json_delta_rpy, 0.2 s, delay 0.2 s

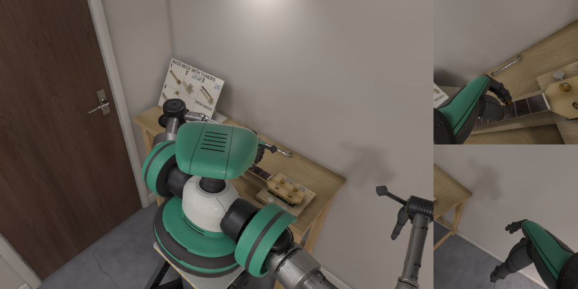R 424 -458 1087, 0 -1 -100, 100 1 0, 96, tips 15 -11 123, 24 105 124, 6 105 125, -10 40 66, -21 39 59. L 454 118 970, -1 0 -100, -97 -25 1, 7, tips 16 -37 124, 23 -57 125, 5 -61 127, -10 -43 56, -22 -42 51. Base. Camera -370 -400 1890, 56 51 -65, 68 -73 0

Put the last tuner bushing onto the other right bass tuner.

{"left": {"position": {"x": -8.2, "y": -47.0, "z": -1.4}, "rotation": {"roll": 0.4, "pitch": -0.5, "yaw": 13.5}, "grip": 0.00}}
